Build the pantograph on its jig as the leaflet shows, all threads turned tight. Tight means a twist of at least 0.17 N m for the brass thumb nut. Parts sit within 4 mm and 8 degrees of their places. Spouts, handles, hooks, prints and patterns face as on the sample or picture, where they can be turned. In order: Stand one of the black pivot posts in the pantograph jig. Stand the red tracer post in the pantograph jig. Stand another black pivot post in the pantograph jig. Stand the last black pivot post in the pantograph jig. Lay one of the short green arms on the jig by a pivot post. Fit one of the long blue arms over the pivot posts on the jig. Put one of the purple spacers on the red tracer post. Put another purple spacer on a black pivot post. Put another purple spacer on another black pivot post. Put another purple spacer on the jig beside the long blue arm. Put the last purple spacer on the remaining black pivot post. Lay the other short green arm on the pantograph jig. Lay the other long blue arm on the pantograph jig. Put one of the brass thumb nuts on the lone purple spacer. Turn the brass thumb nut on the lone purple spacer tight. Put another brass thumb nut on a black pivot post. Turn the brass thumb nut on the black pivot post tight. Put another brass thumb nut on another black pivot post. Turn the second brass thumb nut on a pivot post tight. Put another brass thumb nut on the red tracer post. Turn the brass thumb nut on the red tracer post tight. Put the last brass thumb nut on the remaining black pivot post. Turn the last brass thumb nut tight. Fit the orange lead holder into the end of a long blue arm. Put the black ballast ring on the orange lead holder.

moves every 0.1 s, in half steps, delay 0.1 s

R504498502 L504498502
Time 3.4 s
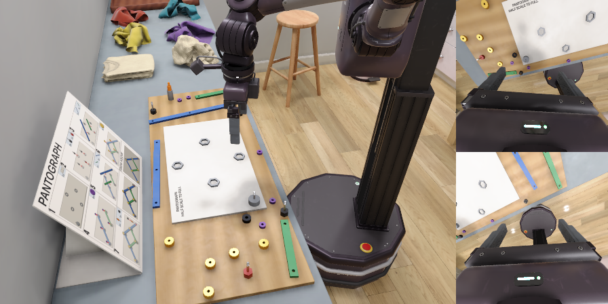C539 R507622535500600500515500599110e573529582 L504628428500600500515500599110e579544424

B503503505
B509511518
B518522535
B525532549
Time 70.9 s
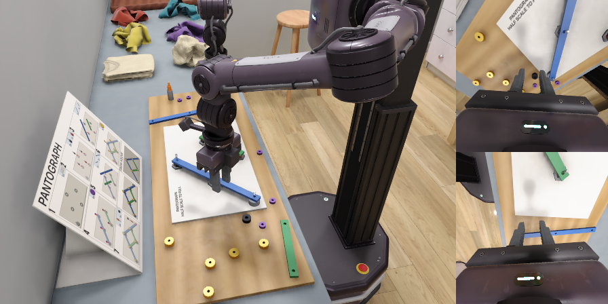C539 R488660513499600500405500470031e496560581 L493661411500600501556500583030e550563375

R550498443499534499500 L504500493
R547500443500534500500
R549500441500534500500
R549498441500534500500e488504428
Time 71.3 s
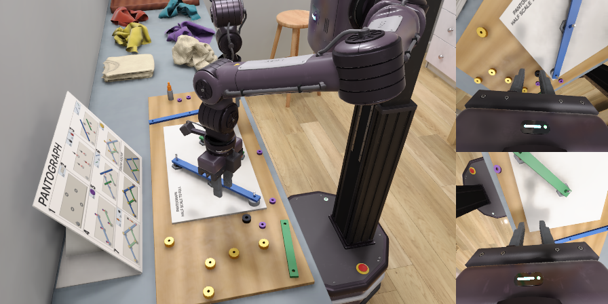C539 R498660500500600500400500496031e491563569 L493661409500600500557500583030e552564374

R549498441500534500500e492488424 L501498501
R549500441500534500500e495494424
R547504443500534500500e498508429
R546512444499534499500e501522435
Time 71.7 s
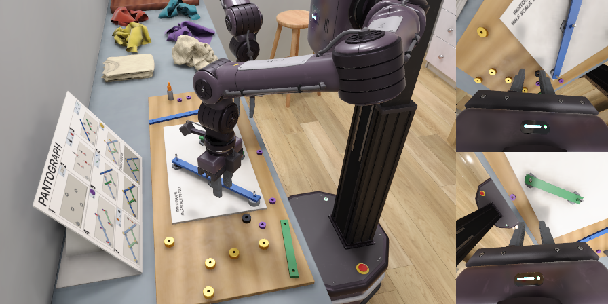C539 R509660486500600501402500521031e489563552 L493661408500600500556500583030e552564374

R544524448499534499500e504532438
R537540458499528501500
R529558469499520501500
R516556482
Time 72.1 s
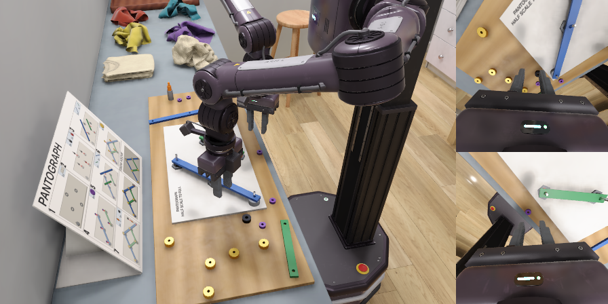C539 R518668475500600500410500543031e490569538 L493661408500600500556500583030e552564374

R506542494500502500500
R503522500
hold
hold
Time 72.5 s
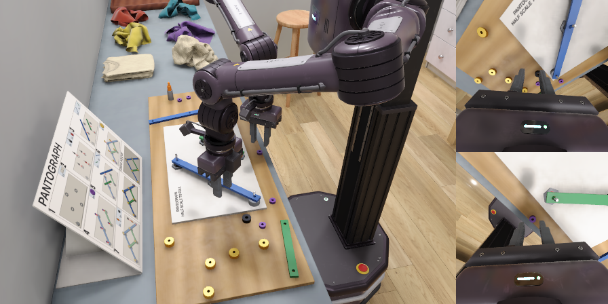C539 R519676473500600500411500545031e491576533 L493661408500600500556500583030e552564374

hold
hold
R501500504
R500500506 L501498504
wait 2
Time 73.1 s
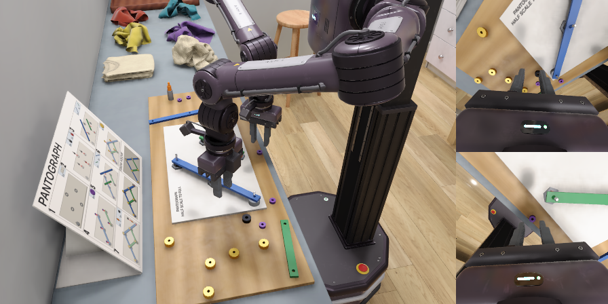C539 R519676473500600500411500545031e491576534 L493661409500600500556500583030e552564374

hold
R500510503
R501522504
R501532504
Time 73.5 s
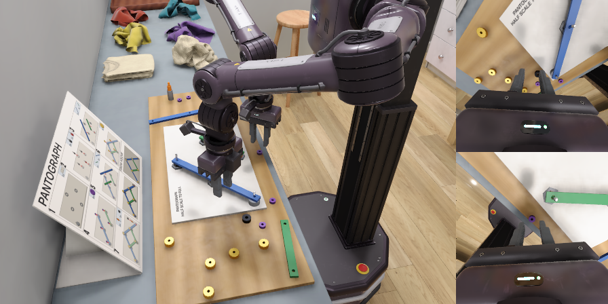C539 R519678474500600500411500545031e491577534 L493661409500600500557500583030e552564374

R500538503e503516494
R501534501
R501522501
R503510503
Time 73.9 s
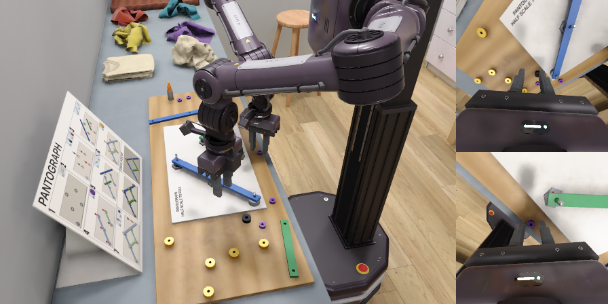C539 R519684474500600500411500545031e492580533 L493661409500600500556500583030e552564374

hold
hold
R501498501500500500469
hold
